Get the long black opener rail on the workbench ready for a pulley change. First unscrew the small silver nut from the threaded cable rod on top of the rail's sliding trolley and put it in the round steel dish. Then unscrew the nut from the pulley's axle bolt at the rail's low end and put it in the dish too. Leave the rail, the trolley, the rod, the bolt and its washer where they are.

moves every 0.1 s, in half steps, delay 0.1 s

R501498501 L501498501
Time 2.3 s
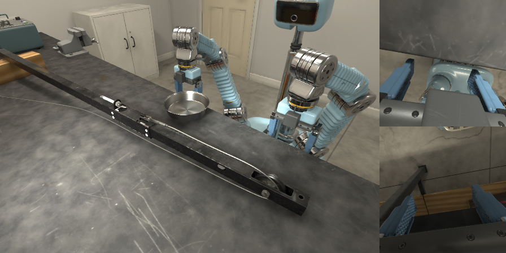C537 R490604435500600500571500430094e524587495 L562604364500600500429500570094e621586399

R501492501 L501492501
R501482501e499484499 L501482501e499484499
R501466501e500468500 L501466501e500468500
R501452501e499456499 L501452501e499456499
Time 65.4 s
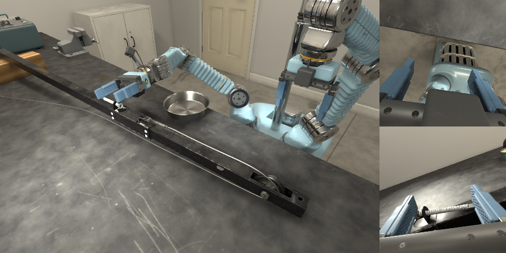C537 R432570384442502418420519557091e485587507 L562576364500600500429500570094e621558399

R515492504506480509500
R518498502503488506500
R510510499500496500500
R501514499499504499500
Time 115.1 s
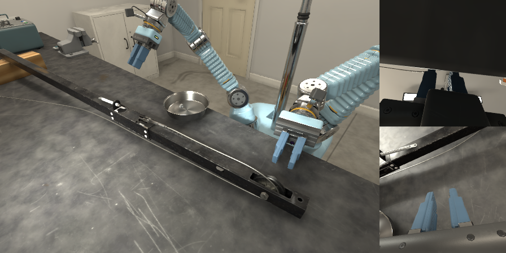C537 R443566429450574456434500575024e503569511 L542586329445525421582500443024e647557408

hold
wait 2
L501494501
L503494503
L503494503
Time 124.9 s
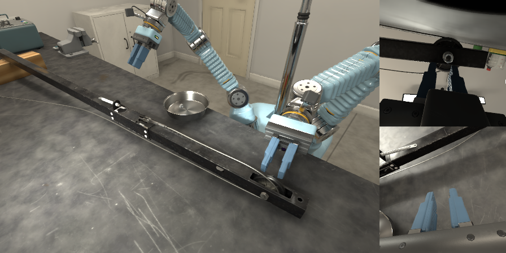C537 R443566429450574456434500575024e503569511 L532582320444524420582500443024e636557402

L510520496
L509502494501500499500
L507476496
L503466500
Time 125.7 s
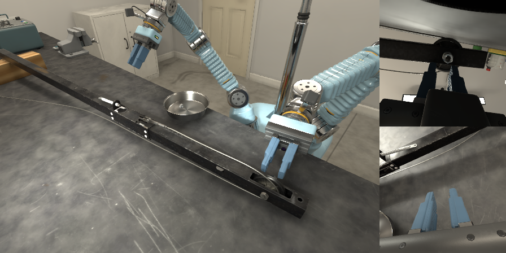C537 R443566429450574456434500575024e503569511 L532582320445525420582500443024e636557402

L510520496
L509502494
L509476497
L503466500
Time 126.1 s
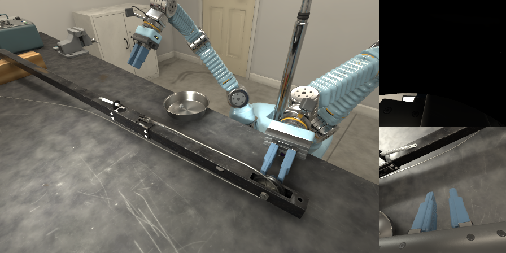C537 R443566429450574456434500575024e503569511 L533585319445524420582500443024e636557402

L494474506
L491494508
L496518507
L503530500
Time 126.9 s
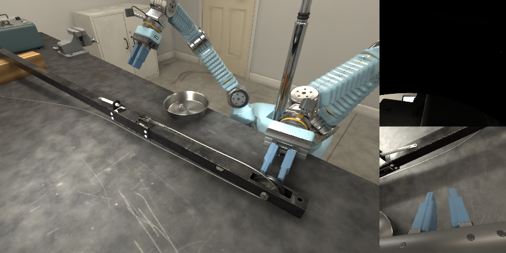C537 R443566429450574456434500575024e503569511 L533585319445524420582500443024e637557402

L496474507
L491494508
L496518504
L503530500
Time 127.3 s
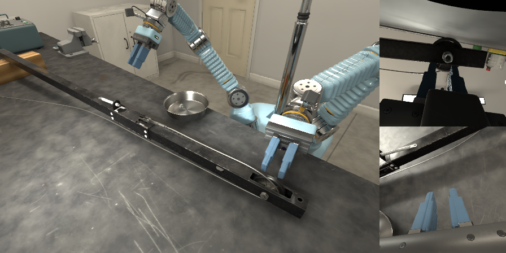C537 R443566429450574456434500575024e503569511 L532582320445525420582500443024e636557402

L510520496
L509500494
L507476496
L501466501
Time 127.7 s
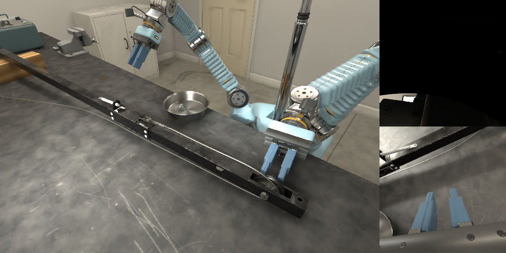C537 R443566429450574456434500575024e503569511 L533586320445524420582500443024e636557402

L496476507
L491494508
L496518504
L503530500
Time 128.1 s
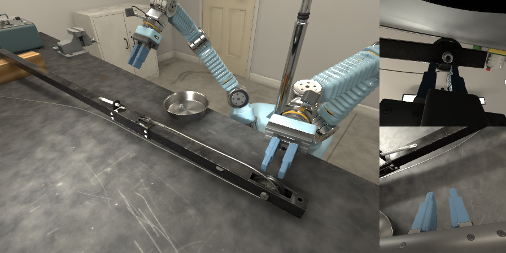C537 R443566429450574456434500575024e503569511 L532582320445525420582500443024e636557402

L510520496
L509500494
L509476497
L501466501
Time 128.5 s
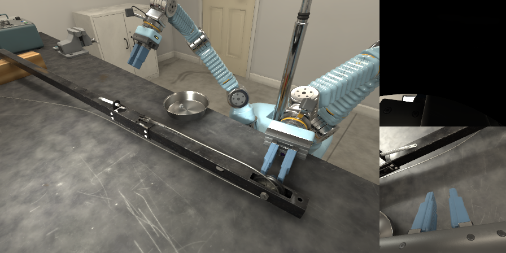C537 R443566429450574456434500575024e503569511 L533586320445524420582500443024e636557402

L493474507
L491494508
L497518506
L503530500
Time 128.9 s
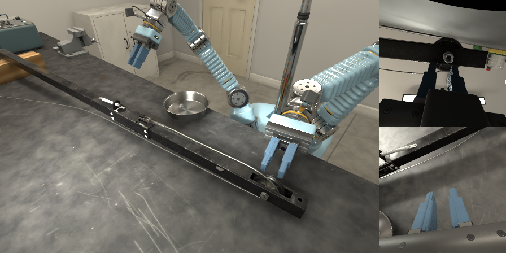C537 R443566429450574456434500575024e503569511 L532582320445525420582500443024e636557402

L509520494
L509504494
L510492496
L507492499
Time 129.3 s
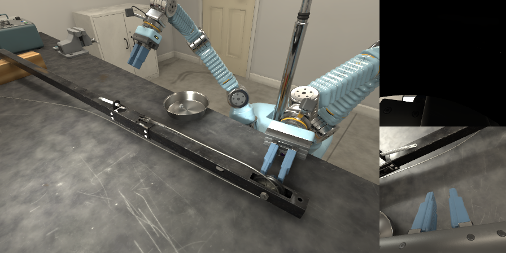C537 R443566429450575456434500575024e503569511 L533586320445524420582500443024e636557402

hold
hold
L500482503
L497468506500502500500
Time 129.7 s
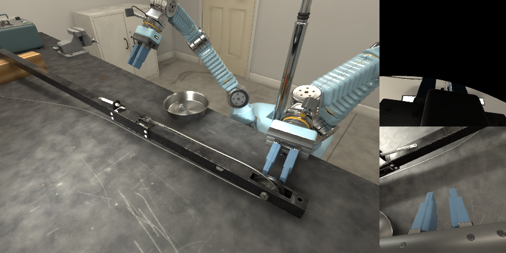C537 R443566429450574456434500575024e503569511 L534585319445524420582500443024e637557402

L494474508
L491494508
L496518504
L503530500
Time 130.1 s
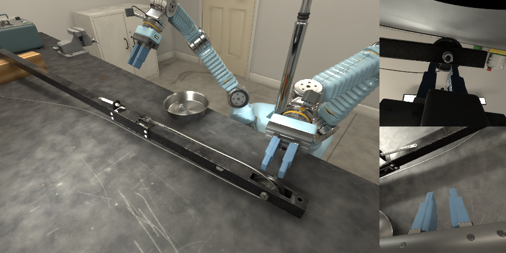C537 R443566429450574456434500575024e503569511 L532583321444525421582500442024e636557402

L510520496
L509500494
L507476499
L503466503
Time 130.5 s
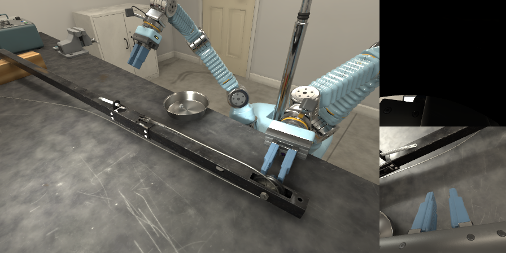C537 R443566429450574456434500575024e503569511 L533586320444525421582500442024e637557402

L494476508
L491494508
L496518504
L504530499
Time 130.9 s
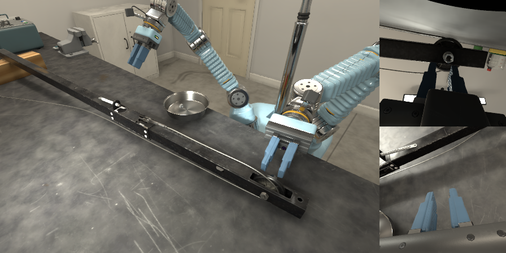C537 R443566429450574456434500575024e503569511 L532582321444525421582500442024e637557402

L510520493
L509500494
L507474499
L503466503
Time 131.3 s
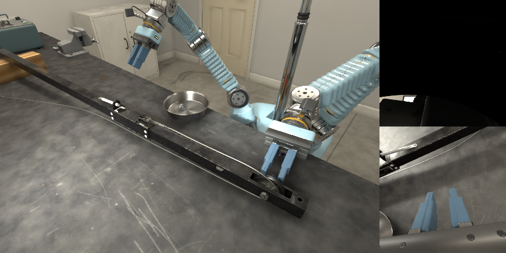C537 R443566429450575456434500575024e503569511 L533586320444525421582500442024e637557402

L493476507
L490494507
L496518504
L504530499
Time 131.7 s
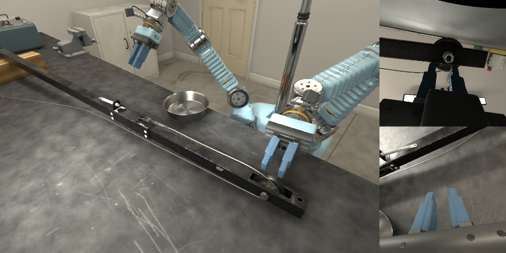C537 R443566429450574456434500575024e503569511 L532582321444525421582500442024e637557402

L510520496
L509502494
L509476497
L503466503
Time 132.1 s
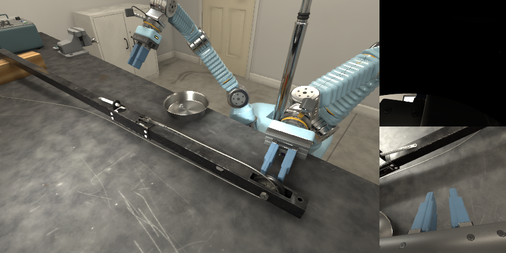C537 R443566429450575456434500575024e503569511 L533586320444525421582500442024e637557402

L494474508
L491494508
L496518504
L503532500
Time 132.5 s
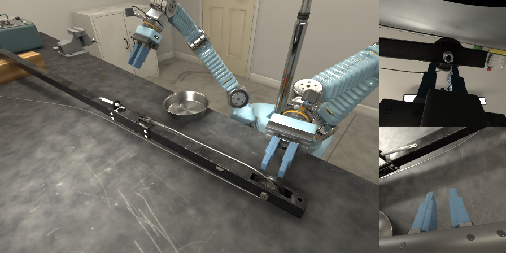C537 R443566429450574456434500575024e503569511 L533582321444525421582500442024e637557402

L510520496
L509502494
L507474496
L501466501
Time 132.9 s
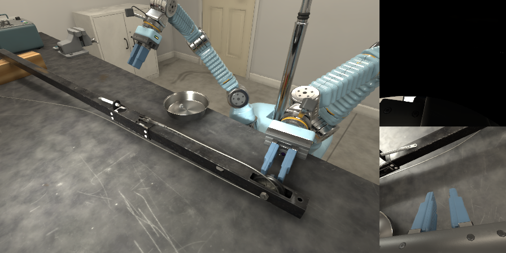C537 R443566429450575456434500575024e503569511 L533586320444525421582500442024e637557402

L494476508
L491494508
L496518504
L504530499
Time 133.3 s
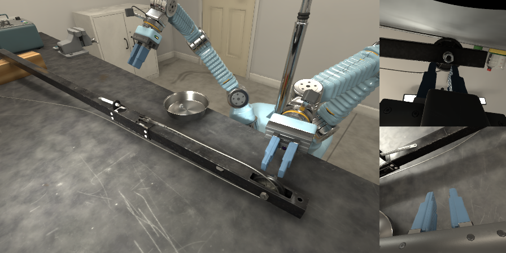C537 R443566429450574456434500575024e503569511 L533582321444525421582500442024e637557402

L511520495
L509500494
L506474497
L501466501
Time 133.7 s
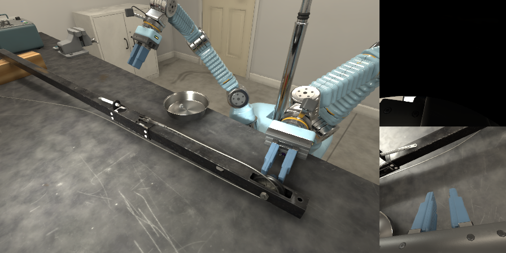C537 R443566429450574456434500575024e503569511 L534585320444524421582500442024e637557402

L494476508
L491494508
L496518504
L504532499
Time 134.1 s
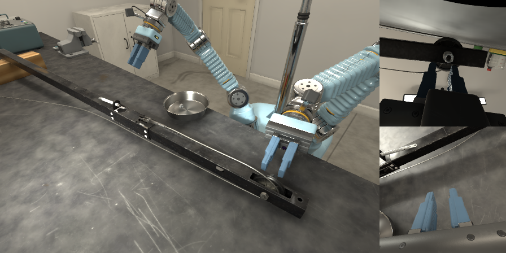C537 R443566429450574456434500575024e503569511 L533582321444525421582500442024e637557402

L511520495
L509504494
L509490497
L506492500
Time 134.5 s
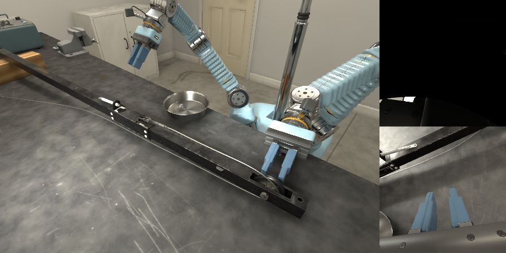C537 R443566429450575456434500575024e503569511 L533586320444525421582500442024e637557402

hold
hold
L500482503
L499468504
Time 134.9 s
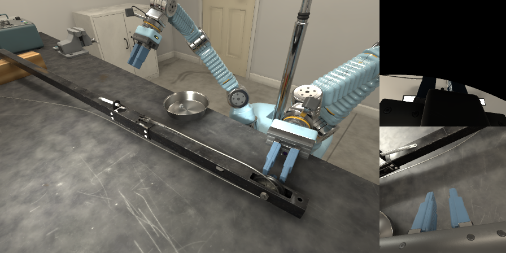C537 R443566429450574456434500575024e503569511 L534585320444525421582500442024e637557402

L493474507
L491494508
L496520504
L504530499
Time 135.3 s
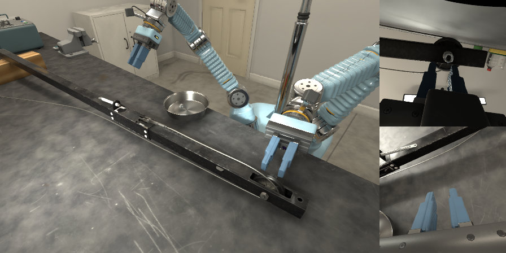C537 R443566429450574456434500575024e503569511 L533582321444525421582500442024e637557402

L510520493
L509500494
L507474499
L503466503
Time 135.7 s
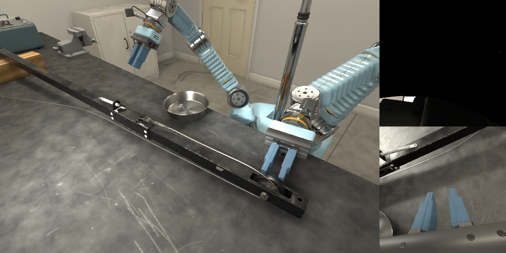C537 R443566429450575456434500575024e503569511 L533586320444525421582500442024e637557402

L493476507
L491494508
L494518506
L504532499
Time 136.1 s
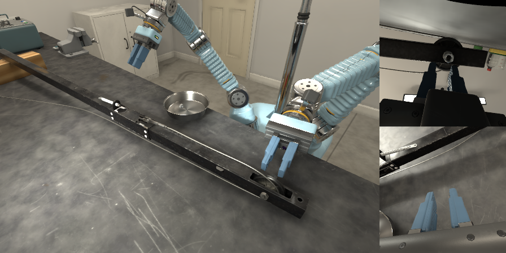C537 R443566429450574456434500575024e503569511 L532582321444525421582500442024e637557402

L510520493
L509502494
L507474499
L503466503
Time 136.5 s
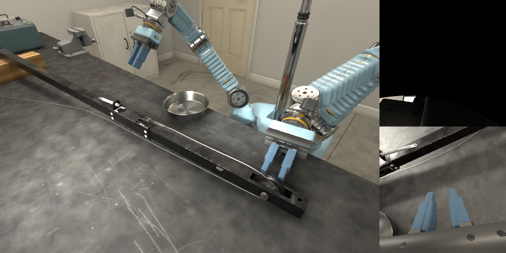C537 R443566429450575456434500575024e503569511 L533586320444524421582500442024e637557402

L494476506
L491494508
L496518504
L503530500
